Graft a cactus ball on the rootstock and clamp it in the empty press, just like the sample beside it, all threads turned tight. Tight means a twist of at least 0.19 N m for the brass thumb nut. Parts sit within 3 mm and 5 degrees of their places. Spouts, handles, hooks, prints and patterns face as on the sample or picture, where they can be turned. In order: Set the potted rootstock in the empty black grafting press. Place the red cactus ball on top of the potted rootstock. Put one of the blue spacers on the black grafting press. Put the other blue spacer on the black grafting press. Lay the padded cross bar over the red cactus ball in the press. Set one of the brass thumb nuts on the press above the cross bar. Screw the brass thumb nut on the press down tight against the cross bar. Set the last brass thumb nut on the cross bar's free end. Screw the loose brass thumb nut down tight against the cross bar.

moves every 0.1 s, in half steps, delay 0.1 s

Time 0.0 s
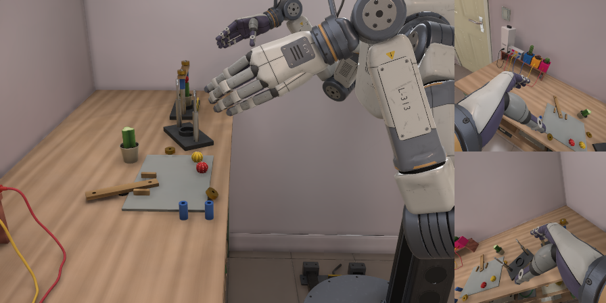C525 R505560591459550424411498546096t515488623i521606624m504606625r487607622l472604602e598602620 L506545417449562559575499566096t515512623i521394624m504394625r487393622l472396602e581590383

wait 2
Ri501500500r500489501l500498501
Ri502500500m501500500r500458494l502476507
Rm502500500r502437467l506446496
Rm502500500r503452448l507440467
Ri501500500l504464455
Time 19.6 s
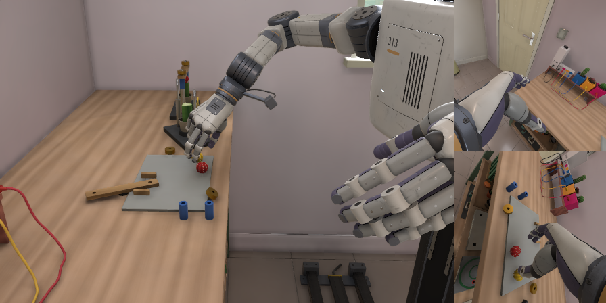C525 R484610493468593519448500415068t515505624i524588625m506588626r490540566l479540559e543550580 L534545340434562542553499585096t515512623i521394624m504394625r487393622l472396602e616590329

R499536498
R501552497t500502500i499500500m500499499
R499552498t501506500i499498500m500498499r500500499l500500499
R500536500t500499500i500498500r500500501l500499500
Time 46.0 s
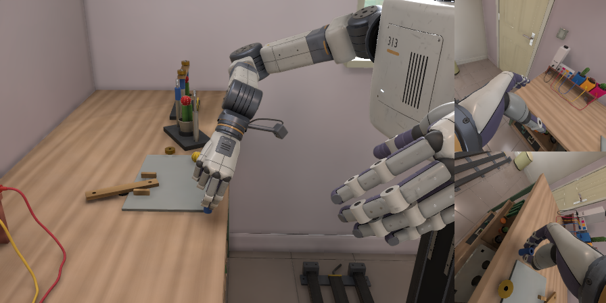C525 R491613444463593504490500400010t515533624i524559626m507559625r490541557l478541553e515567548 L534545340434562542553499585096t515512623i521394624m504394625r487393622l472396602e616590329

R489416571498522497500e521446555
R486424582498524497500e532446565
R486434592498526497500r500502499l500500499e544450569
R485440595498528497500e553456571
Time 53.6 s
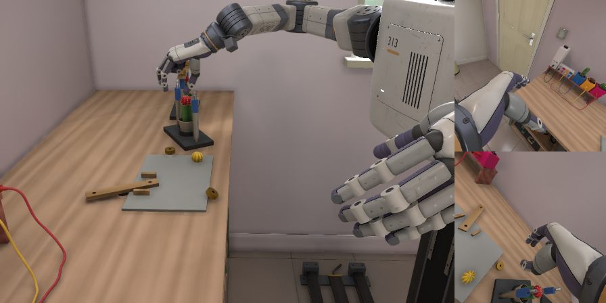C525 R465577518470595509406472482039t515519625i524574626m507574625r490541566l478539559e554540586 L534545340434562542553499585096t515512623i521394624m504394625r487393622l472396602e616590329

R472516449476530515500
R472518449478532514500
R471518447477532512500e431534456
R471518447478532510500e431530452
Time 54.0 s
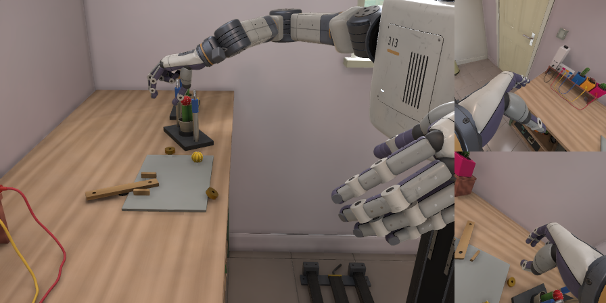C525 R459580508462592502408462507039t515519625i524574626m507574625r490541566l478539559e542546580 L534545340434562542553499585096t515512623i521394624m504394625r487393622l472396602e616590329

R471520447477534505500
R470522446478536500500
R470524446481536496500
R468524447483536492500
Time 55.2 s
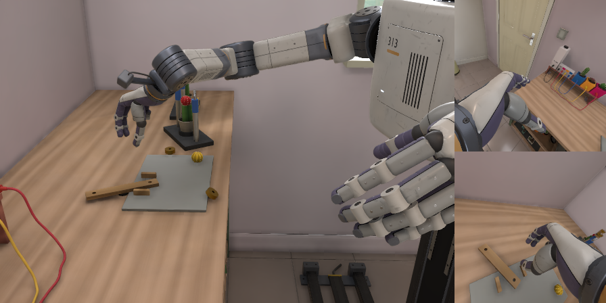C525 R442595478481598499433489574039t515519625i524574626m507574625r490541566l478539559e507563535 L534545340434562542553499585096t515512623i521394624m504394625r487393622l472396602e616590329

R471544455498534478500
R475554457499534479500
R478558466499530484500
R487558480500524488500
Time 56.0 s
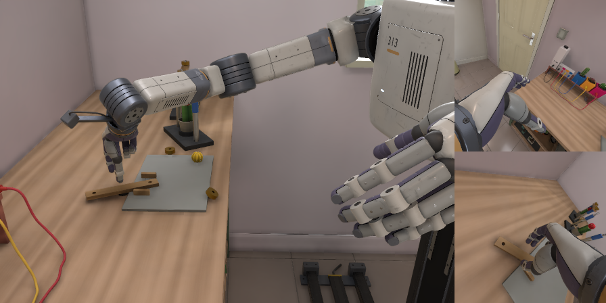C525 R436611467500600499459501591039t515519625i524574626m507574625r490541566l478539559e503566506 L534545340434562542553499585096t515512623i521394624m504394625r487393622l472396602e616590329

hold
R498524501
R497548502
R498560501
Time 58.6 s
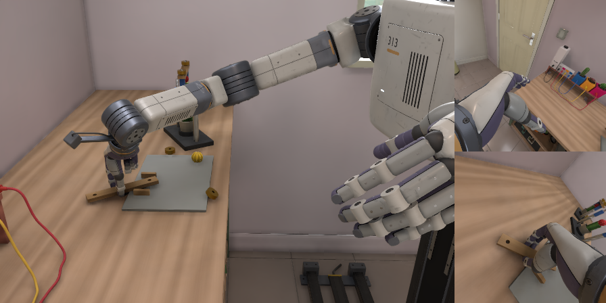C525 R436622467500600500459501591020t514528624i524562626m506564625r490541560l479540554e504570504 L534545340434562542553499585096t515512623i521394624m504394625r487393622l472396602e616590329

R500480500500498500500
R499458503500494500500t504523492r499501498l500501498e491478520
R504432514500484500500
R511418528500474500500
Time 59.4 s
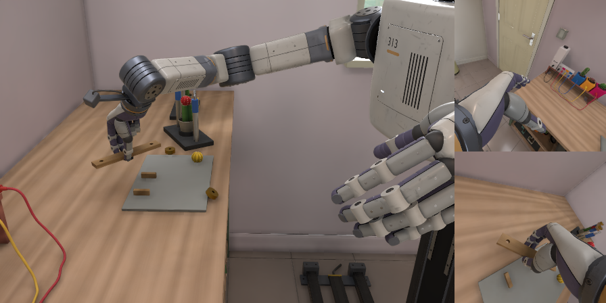C525 R439601477500600500437500577021t514528624i524563626m506564625r490543556l478542551e503564522 L534545340434562542553499585096t515512623i521394624m504394625r487393622l472396602e616590329

R529450567502462499500e529470605
R527454568502460499500e535472599
R528458570502460499500e542472599
R527462568500460500500
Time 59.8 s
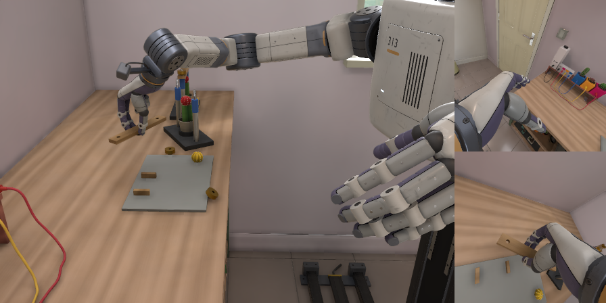C525 R445592490500600501419499558021t514528624i524562626m506564625r490543556l478542551e509559542 L534545340434562542553499585096t515512623i521394624m504394625r487393622l472396602e616590329

R527464568499460498500
R527464571499460498500
R527468571500462500500
R528470570500462500500
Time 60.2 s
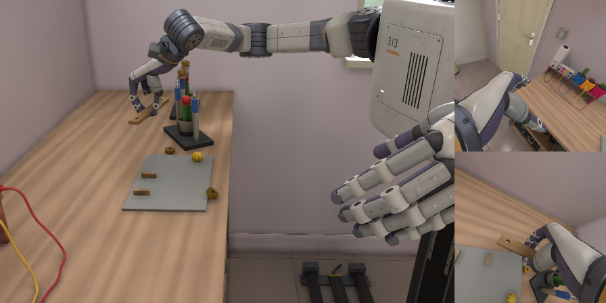C525 R450585503500600501406500534021t514528624i524562626m506564625r490543556l478542551e519554560 L534545340434562542553499585096t515512623i521394624m504394625r487393622l472396602e616590329

R529472571502460499500
R529472574502460499500
R530472576500460500500
R531474578500460500500
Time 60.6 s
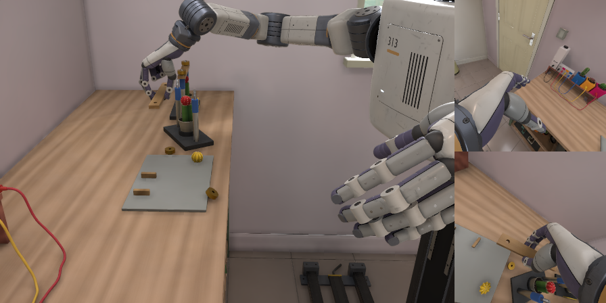C525 R456579517500600502400500508021t514528624i524562626m506564625r490543556l478542551e533549574 L534545340434562542553499585096t515512623i521394624m504394625r487393622l472396602e616590329

R532476579500460500500
R531476582500460500500
R534478585501462497500
R536480589501462497500
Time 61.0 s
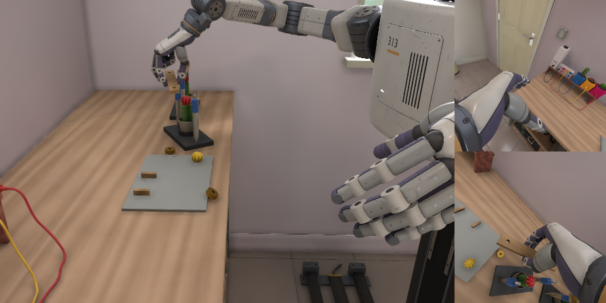C525 R462575533499600502402500481021t514528624i524562626m506564625r490543556l478542551e550542584 L534545340434562542553499585096t515512623i521394624m504394625r487393622l472396602e616590329

R535486587502464499500
R529494579500468500500
R520510554500478500500
R509520525
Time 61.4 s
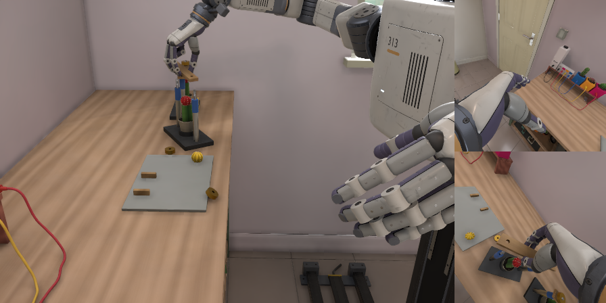C525 R468572549500600502408500460021t514528624i524562626m506564625r490543556l478542551e564535589 L534545340434562542553499585096t515512623i521394624m504394625r487393622l472396602e616590329

R503520505502496499500
R500510500
R500504500
hold
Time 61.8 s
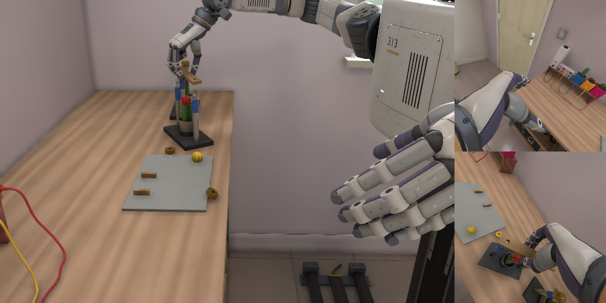C525 R469575551500600502410501457021t514528624i524562626m506564625r490543556l478542551e567534589 L534545340434562542553499585096t515512623i521394624m504394625r487393622l472396602e616590329

hold
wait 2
R500514500496500498500
R498526501493502497500
R499532503
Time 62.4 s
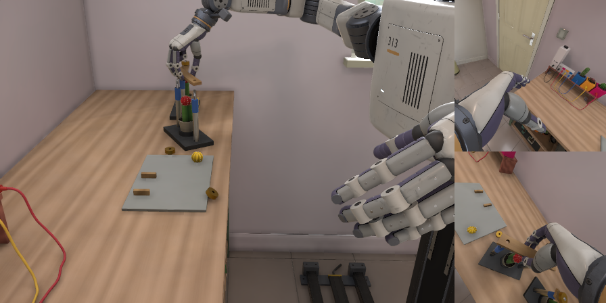C525 R469577551501600501410501457021t514528624i524562626m506564625r490543556l478542551e567534589 L534545340434562542553499585096t515512623i521394624m504394625r487393622l472396602e616590329

R498526501497502499500
R500520500t504524492i497485495
R500516500
R500512500
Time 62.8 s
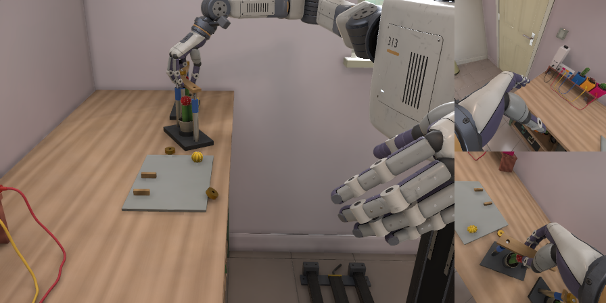C525 R469582551501600499409501458021t515528624i524562626m506564625r490543556l478542551e567534589 L534545340434562542553499585096t515512623i521394624m504394625r487393622l472396602e616590329

R500512500
hold
hold
hold
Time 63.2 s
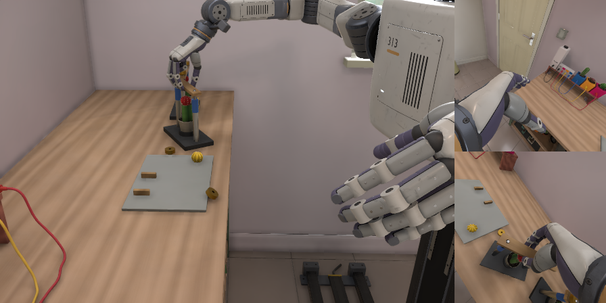C525 R469584551501600499409501458021t515528624i523562626m506564625r490543556l478542551e567534589 L534545340434562542553499585096t515512623i521394624m504394625r487393622l472396602e616590329

R500510500502500496500
R498520501505502492500
R497526499505502492500
R497522499
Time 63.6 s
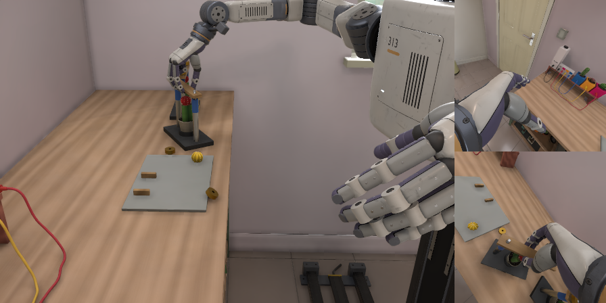C525 R469586551504600501409504459021t514528624i523562626m506564625r490543556l478542551e566535589 L534545340434562542553499585096t515512623i521394624m504394625r487393622l472396602e616590329

R500514500
hold
hold
hold
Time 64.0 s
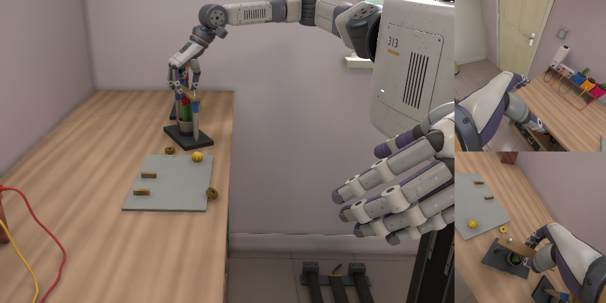C525 R469588551505600501409505459020t514527624i523562626m506564625r490543556l478542551e565535589 L534545340434562542553499585096t515512623i521394624m504394625r487393622l472396602e616590329

hold
Rt503518495i499489497m500493498
Rt501506499i500496499m500498499
Rt500499500i500501500m500501500
Rt500497500i499503500m500503500
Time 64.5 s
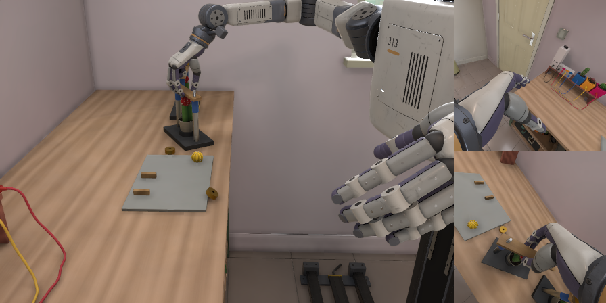C525 R469588551505600501409505459022t514526625i524563626m507564625r490543556l478542551e565535589 L534545340434562542553499585096t515512623i521394624m504394625r487393622l472396602e616590329

Rt500496500i499505500m500505500
R500502500t501491500i500514499m500511500r500500503l501498502
Rt501494500i500510499m500507500r500499504l500499503
Rr500498507l500499504
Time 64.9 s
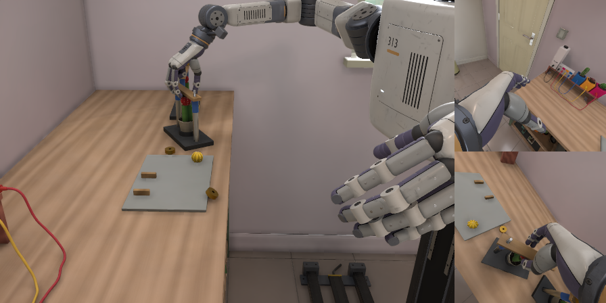C525 R469589551505600502409505459038t515519625i523573626m507573625r490542558l478541552e565535589 L534545340434562542553499585096t515512623i521394624m504394625r487393622l472396602e616590329

Ri501500500r500499504
Rt500501500i500499500r500501503l501498504
Rr500500502
Rr500500502l501499503
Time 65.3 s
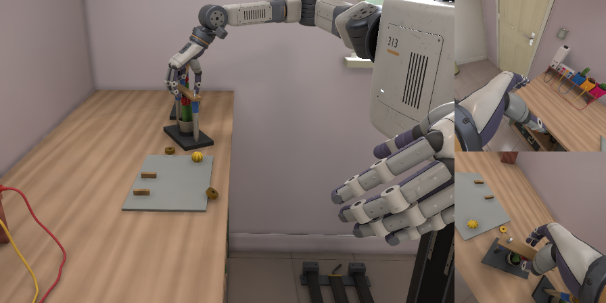C525 R469589551505600502409505459041t515518624i524575625m507574625r490542563l479539557e565535589 L534545340434562542553499585096t515512623i521394624m504394625r487393622l472396602e616590329

hold
Rr500499501
R500496500r500499501
R499476498500504500500
R498454494501510502500
R492444477501522502500
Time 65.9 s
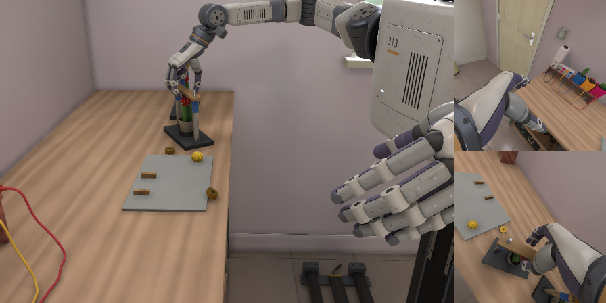C525 R469587551505600502409506460040t515519624i523575625m507574625r490540566l479539559e565535589 L534545340434562542553499585096t515512623i521394624m504394625r487393622l472396602e616590329

R485446458501534502500
R477468441501540502500
R473494436502540503500
R474518438499540503500
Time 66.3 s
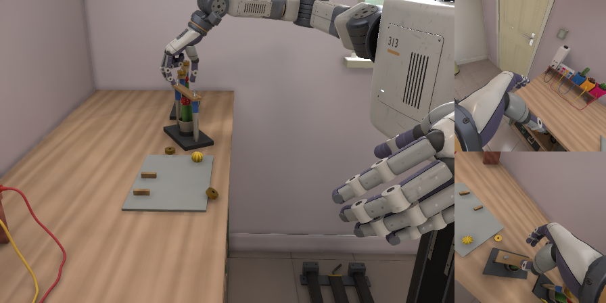C525 R466578544504600501403505478040t515519624i523575625m507574625r490540566l479539559e560537588 L534545340434562542553499585096t515512623i521394624m504394625r487393622l472396602e616590329

R478532443499542503500
R483544451501542502500
R485550455501542502500e450526478
R486556464501542502500
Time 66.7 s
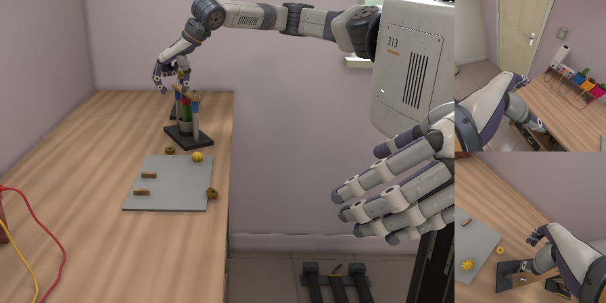C525 R462583533503600501400503505040t515519624i523575625m507574625r490540566l479539559e549544584 L534545340434562542553499585096t515512623i521394624m504394625r487393622l472396602e616590329

R488560470499542503500
R492566477499540503500
R493570481499540503500
R495574484501542502500
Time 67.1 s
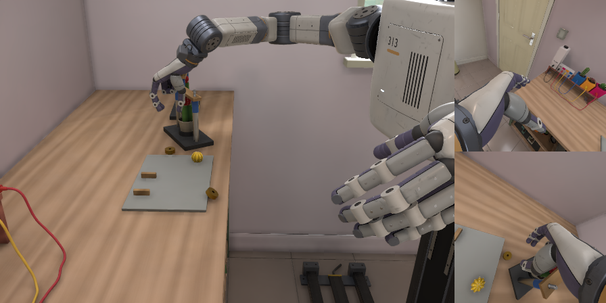C525 R459594527502600500406501533040t515519624i523575625m507574625r490540566l479539559e541549579 L534545340434562542553499585096t515512623i521394624m504394625r487393622l472396602e616590329

R495578489501540502500
R498572494501532502500
R499558498501522502500
R500534500500512500500
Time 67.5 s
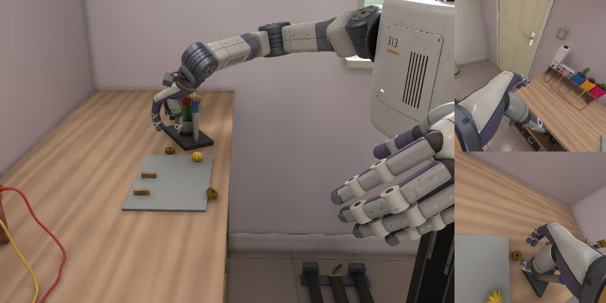C525 R458609524500600500417500556040t515519624i523575625m507574625r490540566l479539559e534556573 L534545340434562542553499585096t515512623i521394624m504394625r487393622l472396602e616590329

R502514499
hold
hold
hold
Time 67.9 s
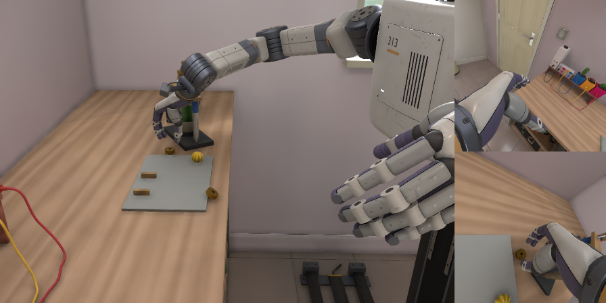C525 R459613524500600500420500560040t515519624i523575625m507574625r490540566l479539559e533559572 L534545340434562542553499585096t515512623i521394624m504394625r487393622l472396602e616590329

hold
R498522501
R498542501
R498550501
R500540500
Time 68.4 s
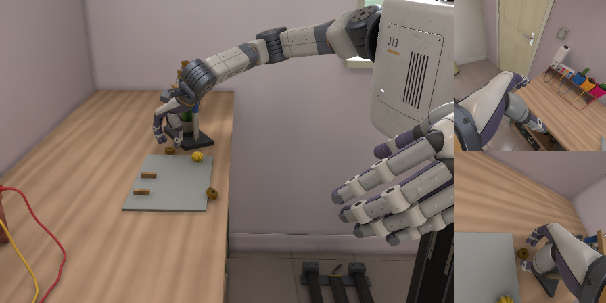C525 R458618524500600500420500560040t515519624i523575625m507574625r490540566l479539559e534560572 L534545340434562542553499585096t515512623i521394624m504394625r487393622l472396602e616590329

R500522500e500502500
R502510499e498496501
hold
hold
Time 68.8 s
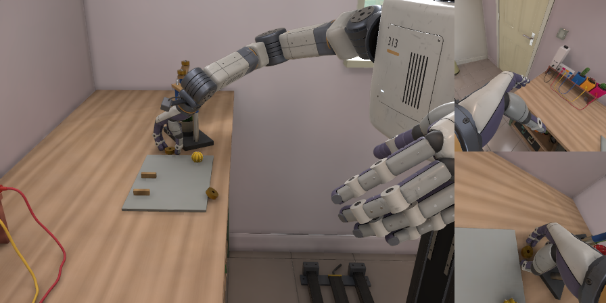C525 R458622524500600500420500560040t515519624i523575625m507574625r490540566l479539559e533561571 L534545340434562542553499585096t515512623i521394624m504394625r487393622l472396602e616590329

hold
Rt500505500i500496500m500495500
hold
Rt500505500i500496500m500495500
Rt500504500i500496500m500495500
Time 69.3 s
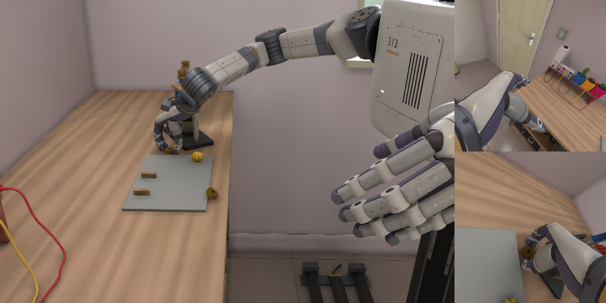C525 R458622524500600500420500560032t515523624i523571625m507570625r490540566l479539559e533561571 L534545340434562542553499585096t515512623i521394624m504394625r487393622l472396602e616590329

Rt500504500i500496500m500495500
Rt500505500i500496500m500495500
Rt500500499i500496500m499500500
Rt500499500i500496500m500501500
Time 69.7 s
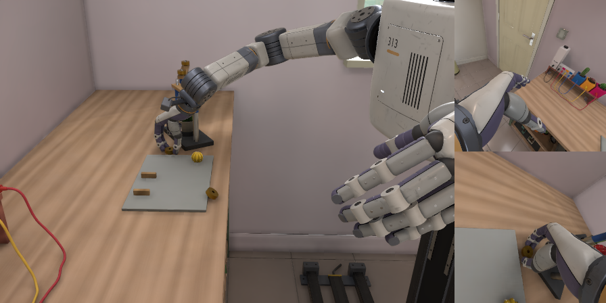C525 R458622524500600500420500560025t515526625i523567625m507566626r490540566l479539559e533561571 L534545340434562542553499585096t515512623i521394624m504394625r487393622l472396602e616590329

Rt500506499i500499500m500497499
Rt501514497i500497499m500493498r500500498l500500498
Rt501516497r500500497
Rt501514497i499495499r500500497l501500497
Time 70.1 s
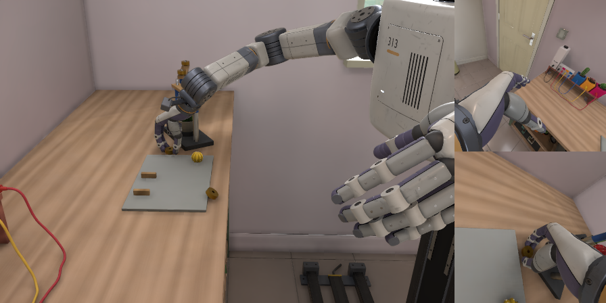C525 R458622524500600500420500560024t515527624i524566625m506566625r490540565l479539558e533561571 L534545340434562542553499585096t515512623i521394624m504394625r487393622l472396602e616590329

Ri499494498m500492497r500500497
Rr500500497l501501498
Rt501513496r500500497l500500498
Rt501514496m499492497r500500497l500500498
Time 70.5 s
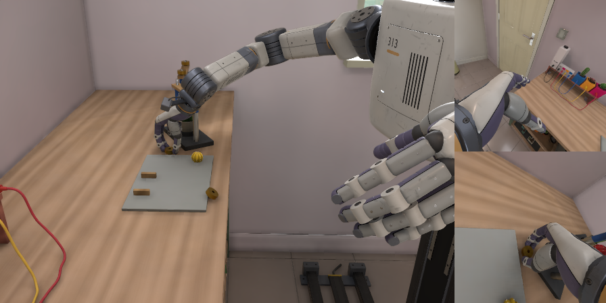C525 R458622524500600500420500560023t515528625i524566625m507566625r490540560l479539555e533561571 L534545340434562542553499585096t515512623i521394624m504394625r487393622l472396602e616590329

Rl500500498
R500496500t501515496r500501498l500501498
R497480499501496502500i499494498r500501498
R494460499499490503500m500491497l500501499
R492444498500480507500t501516496r499501499l500501499
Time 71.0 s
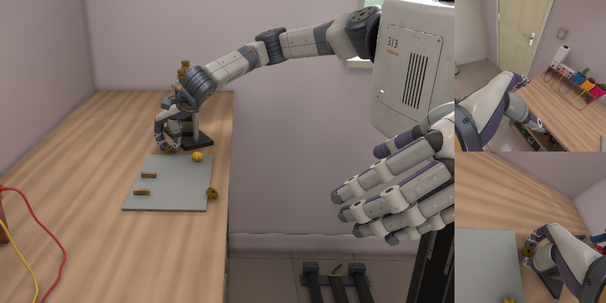C525 R458620524500600500419499559023t515528624i524566625m506566625r490541557l479540552e533560572 L534545340434562542553499585096t515512623i521394624m504394625r487393622l472396602e616590329

R490436499502470511500i499493499
R491434504505464516500t502517495r500501499l500501499
R492438510506462517500i499492498m499490496r500501499
R495442515507462519500r500501499
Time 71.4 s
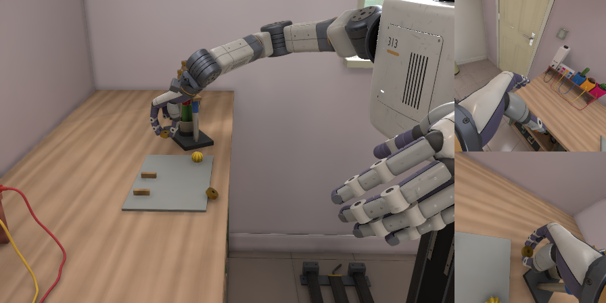C525 R456608524492600502409492541023t515528624i523566625m506566626r490542556l478542551e537555575 L534545340434562542553499585096t515512623i521394624m504394625r487393622l472396602e616590329

R497446521507462519500t501517495
R499450524509464518500
R501454528510464515500
R502454529513462513500
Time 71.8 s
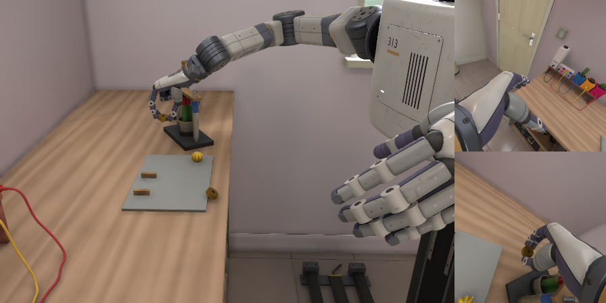C525 R455598529479598504404479517022t516528624i524565625m506565625r490542556l478542551e546549582 L534545340434562542553499585096t515512623i521394624m504394625r487393622l472396602e616590329

R503456534514462510500
R502456537514462507500
R504458540514462503500
R504460540512462497500
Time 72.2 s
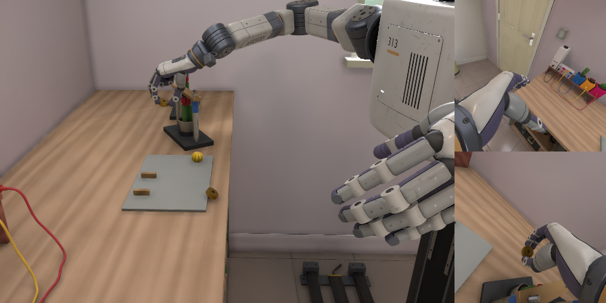C525 R455589535472596507404473489022t516528624i524565625m506565625r490542556l478542551e556541587 L534545340434562542553499585096t515512623i521394624m504394625r487393622l472396602e616590329

R504462543512460492500
R503464546510462486500
R503464546509462485500
R505466544507462481500
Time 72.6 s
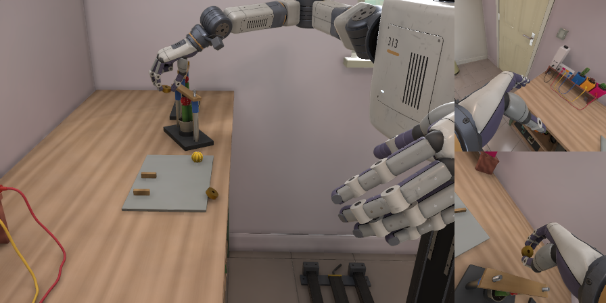C525 R456582544476597507409480464022t516528624i524565625m506565625r490542556l478542551e562537588 L534545340434562542553499585096t515512623i521394624m504394625r487393622l472396602e616590329

R504468547504462481500
R504470547501462480500
R505472549499462479500
R506474551499462479500
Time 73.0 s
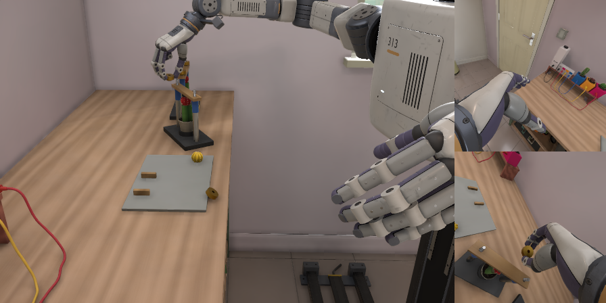C525 R457576553487599505419492442022t515528624i524565625m506565625r490542556l478542551e561537588 L534545340434562542553499585096t515512623i521394624m504394625r487393622l472396602e616590329

R509476554497462481500
R509482558496462483500
R510490556497466488500
R508506538498478494500t500517495r500501500
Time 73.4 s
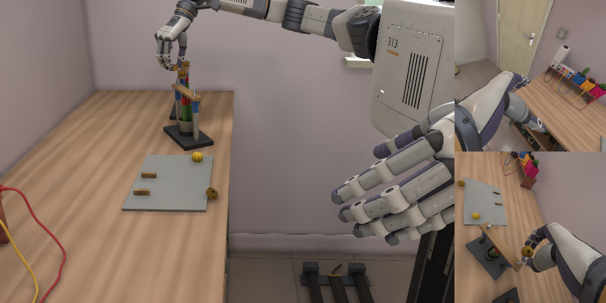C525 R459571564498600500436499423022t515528624i524565625m506565625r490542556l478542551e553540586 L534545340434562542553499585096t515512623i521394624m504394625r487393622l472396602e616590329

R505518518501488497500
R503518505
R500510500
hold
